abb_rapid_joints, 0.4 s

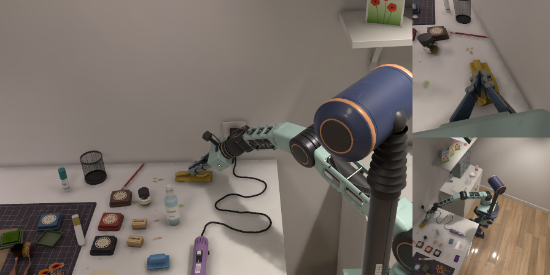R joints -43 67 -12 55 -106 -29 -106, 644 598 48, 32 69 -64, 94 -13 32, 3. Torso joints 239. Camera -902 377 1176, 84 9 -54, 6 -100 -8
MoveAbsJ [-43.2,66.6,-12.3,54.7,-106.1,-28.9,-105.7], vmax, fine, tool0;
g_MoveTo 3.0;
Set_torso [238.6];

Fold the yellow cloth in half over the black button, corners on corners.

MoveAbsJ [-42.5,67.2,-11.0,54.8,-104.6,-27.3,-108.4], vmax, fine, tool0;
g_MoveTo 0.0;
